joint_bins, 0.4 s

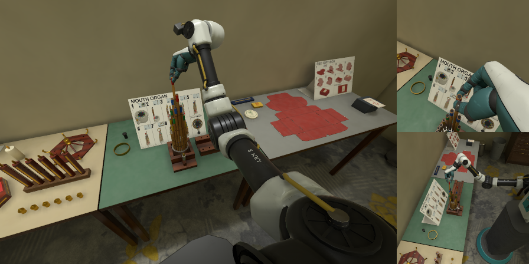R joints 64 19 72 38 -97 18, 654 -293 458, 3 48 -87, 100 -7 0, 1, tips 15 35 125, 17 56 126, 6 45 63, -10 43 56, -22 42 51. Torso joints 456. Base. Head -32 44. Camera 63 -48 762, 61 -38 -70, -53 -85 0

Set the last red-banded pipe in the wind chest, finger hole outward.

126 128 131 129 127 129 1 128 128 128 128 128 128 128 128 128 128 128 128 128 128 128 128 128 128 128 128 128
